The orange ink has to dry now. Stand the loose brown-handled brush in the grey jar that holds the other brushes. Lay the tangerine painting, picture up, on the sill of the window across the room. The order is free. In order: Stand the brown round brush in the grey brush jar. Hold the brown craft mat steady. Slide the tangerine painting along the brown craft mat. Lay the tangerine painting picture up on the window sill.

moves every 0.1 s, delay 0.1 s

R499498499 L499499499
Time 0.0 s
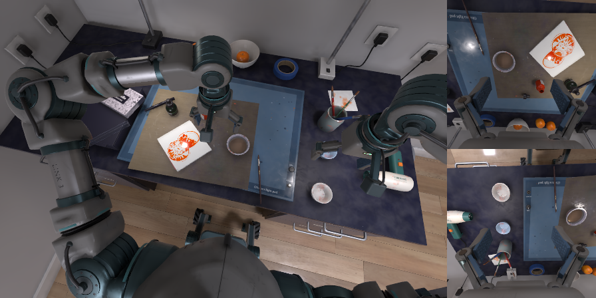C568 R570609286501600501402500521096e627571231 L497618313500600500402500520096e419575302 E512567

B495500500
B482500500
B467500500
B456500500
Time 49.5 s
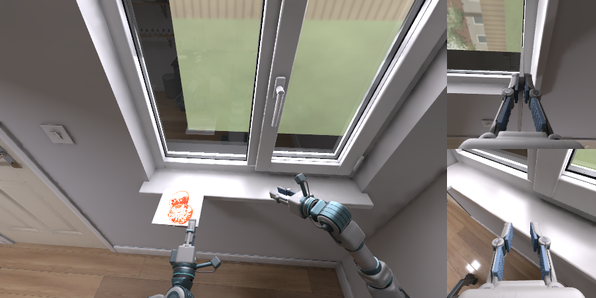C542 R553652356453550573584500555030e623672270 L475662329503500600500600500007e400679249 E483541

hold
hold
L500502504
L500506510
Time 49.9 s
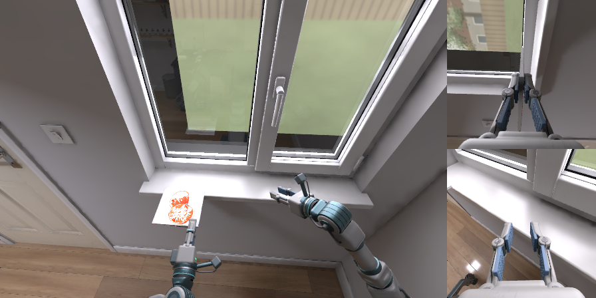C542 R553652357453550573584500555030e623672270 L475662330503500600500600500007e400679249 E483541

L501511518501501500500
L502514526501502500500
L502514533
L502512536500501500500
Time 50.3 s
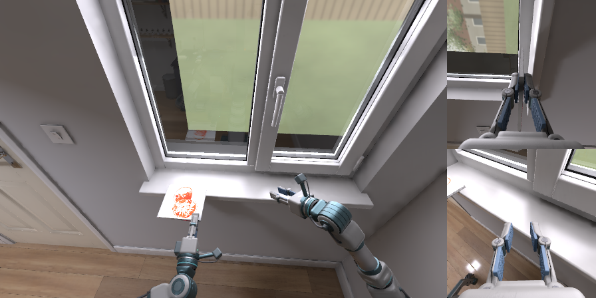C542 R553652356453550573584500555030e623672270 L476669341504500600500600500007e403679251 E483541

L502507537e511493518
L502503536
L501501531
L501499526
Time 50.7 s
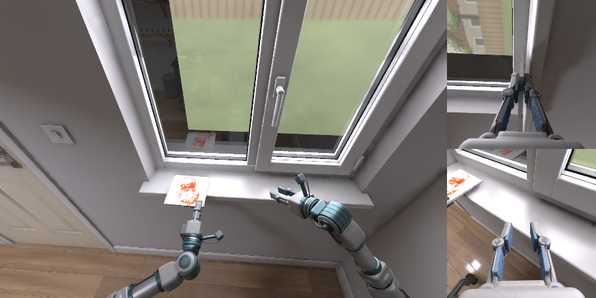C542 R553652356453550573584500555030e623672270 L477672357505500600500600500007e408677258 E483541

L501498518
L500498511
L500498504
hold
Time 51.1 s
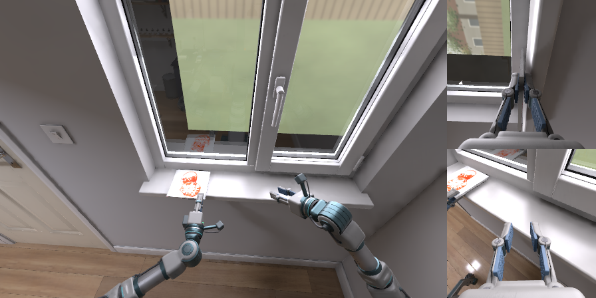C542 R553652356453550573584500555030e623672270 L477672363505500600500600500007e410676261 E483541

hold
hold
L499499497
L499500495
L499502495
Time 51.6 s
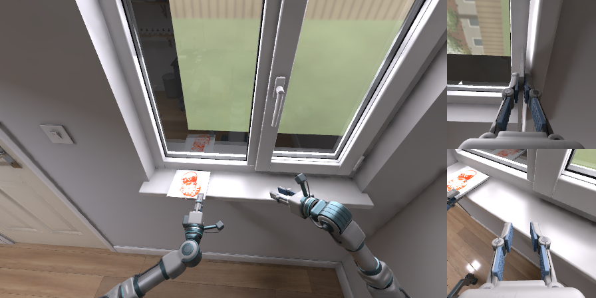C542 R553652356453550572584500555030e623672270 L477673362505500600500600500007e410676260 E483541

L499503497
L499503498
L500503499
L500504499
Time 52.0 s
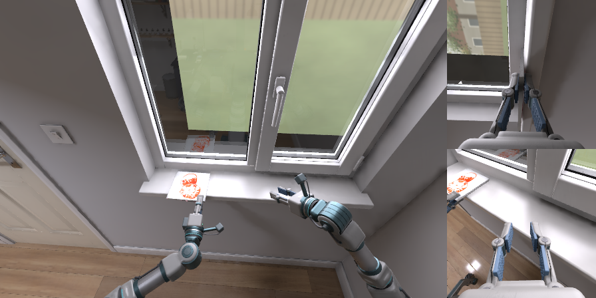C542 R553652356453550572584500555030e623672270 L477675362505500600500600500007e410677260 E483541

L500504499
L499498499500500500500
hold
hold
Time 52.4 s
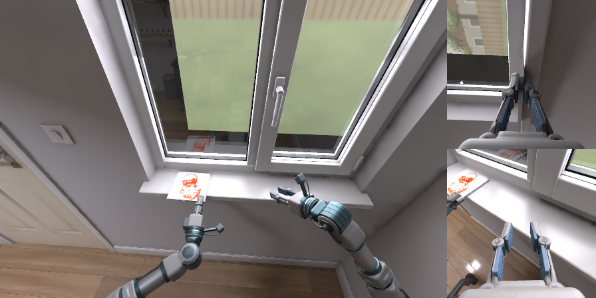C542 R553652356453550572584500555030e623672270 L477675362505499600500600501007e410678260 E483541

hold
hold
hold
L500498498500500500523
hold
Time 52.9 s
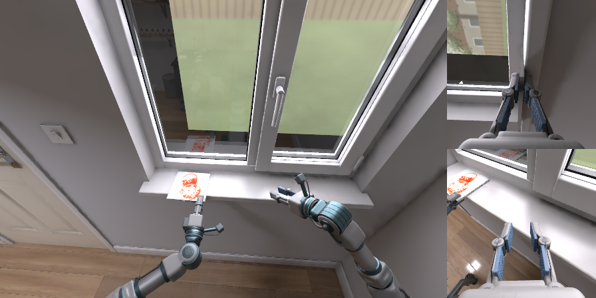C542 R553652356453550573584500555030e623672270 L477675362505499600500600501011e410678259 E483541

L500499499
hold
hold
L499498497
